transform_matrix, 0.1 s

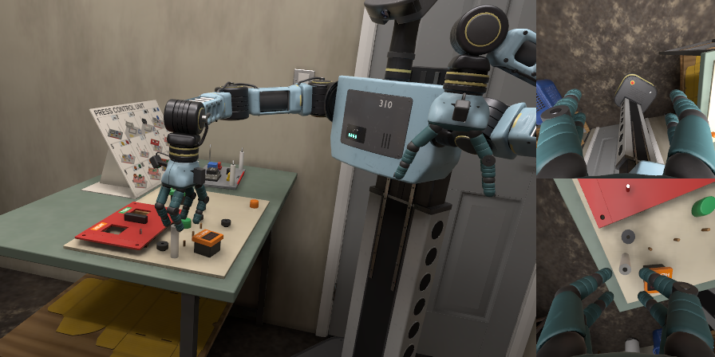R 567 -106 905, 0 0 -100, -92 -40 0, 34, tips 19 -25 131, 19 25 131, -19 25 131, -19 -25 131. L 301 301 1091, 0 0 -100, 48 -88 0, 112, tips 19 66 131, 19 -66 131, -19 -66 131, -19 66 131. Base. Camera 894 606 1237, -59 -76 -28, -80 59 9
right matrix: 0.399 -0.917 0.002 0.567 -0.917 -0.399 0.000 -0.106 0.001 -0.002 -1.000 0.905; gripper: 0.034; thumb: 0.019 -0.025 0.131; index: 0.019 0.025 0.131; middle: -0.019 0.025 0.131; ring: -0.019 -0.025 0.131
left matrix: 0.879 0.476 -0.001 0.301 0.476 -0.879 -0.004 0.301 -0.002 0.003 -1.000 1.091; gripper: 0.112; thumb: 0.019 0.066 0.131; index: 0.019 -0.066 0.131; middle: -0.019 -0.066 0.131; ring: -0.019 0.066 0.131
base: 0.000 0.000 0.000

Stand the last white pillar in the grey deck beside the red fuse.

right matrix: 0.398 -0.917 0.004 0.567 -0.917 -0.398 0.000 -0.105 0.002 -0.003 -1.000 0.881
left matrix: 0.879 0.476 -0.001 0.301 0.476 -0.879 -0.003 0.301 -0.002 0.002 -1.000 1.091
